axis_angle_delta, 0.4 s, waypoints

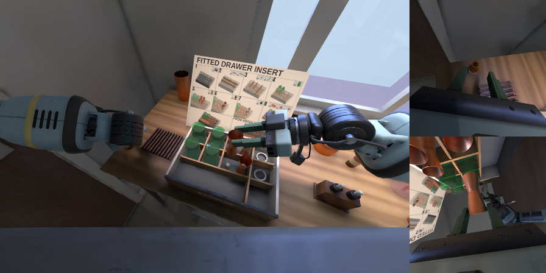R 425 -92 199, 25 86 -45, -96 29 3, 41. L 503 292 100, 47 53 -71, 75 -66 1, 46. Base. Head 0 52. Camera 193 0 494, 62 0 -79, 0 -100 0

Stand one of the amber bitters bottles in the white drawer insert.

right position: 0.0 -0.1 -5.3; rotation: 0.30 -0.85 0.43 2.7; gripper: 3.1
left position: 0.0 0.0 0.0
